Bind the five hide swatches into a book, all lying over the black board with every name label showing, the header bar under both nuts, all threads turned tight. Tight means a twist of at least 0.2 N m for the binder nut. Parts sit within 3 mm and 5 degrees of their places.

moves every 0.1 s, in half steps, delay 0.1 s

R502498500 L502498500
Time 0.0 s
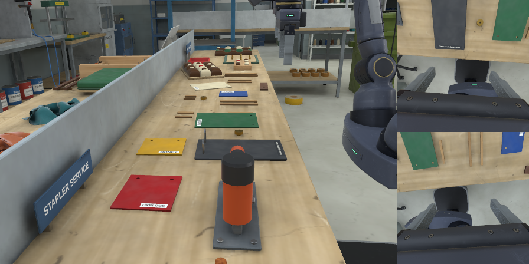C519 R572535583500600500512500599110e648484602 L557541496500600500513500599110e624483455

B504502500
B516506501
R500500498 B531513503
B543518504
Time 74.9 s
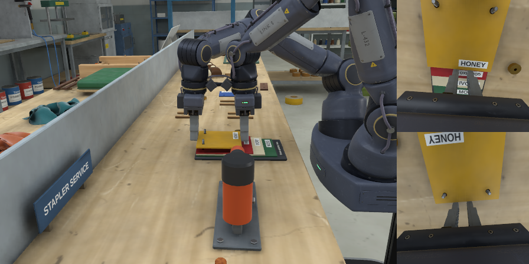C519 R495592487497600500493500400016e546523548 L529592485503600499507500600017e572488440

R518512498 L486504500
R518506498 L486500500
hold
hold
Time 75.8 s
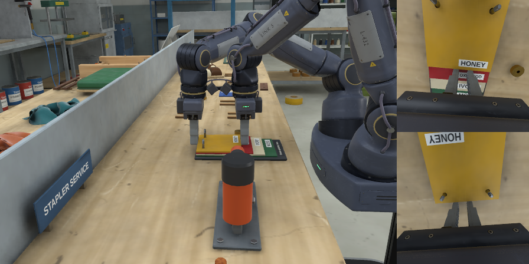C519 R495594487499600500493500400015e545525547 L530594485501600500507500600016e572487439

R498488502 L506488500
R500464504500502500500 L504464498
R504440514500508500500 L504440496500502500500
R515438554500532500500 L506430484500508500500
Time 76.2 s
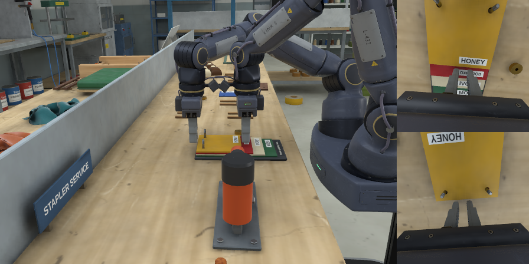C519 R495590487500600500493500400016e546522547 L530589484500600500507500600016e577486437

R525452598500556500540 L508436470500516500500
R532472630500572500540 L509450458500520500500
R536488636500578500540 L509464456500522500500
R536498634500578500540 L509472454500522500500
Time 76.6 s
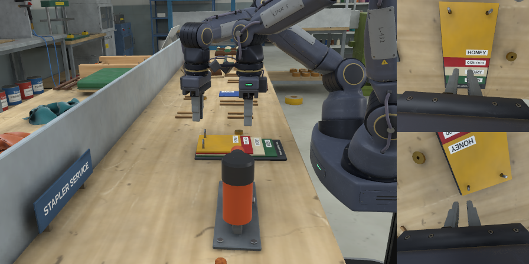C519 R500581507500600500454500411017e556510566 L531577478500600500518500598016e585484430

R536500634500578500540e565462585 L509472454500522500500
R536500638500578498540 L511470454500524500500
R536498632500576498540 L511472456500524500500
R534498634500578500539 L509472454498522500500
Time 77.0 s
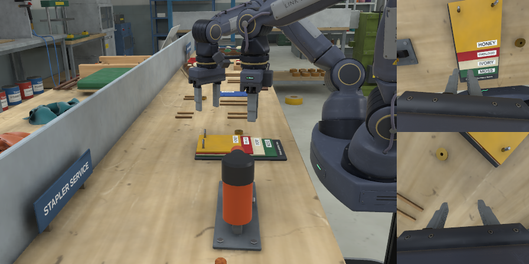C519 R508581535500600500414500449074e571502581 L533571468500600501534499594016e593484425

R536498636502580500500 L509472454498522500500
R536498636500578500500 L509472454500522500500
R536498634500578500500 L509470454500522500500
R536498634500578500500 L509470454500522500500
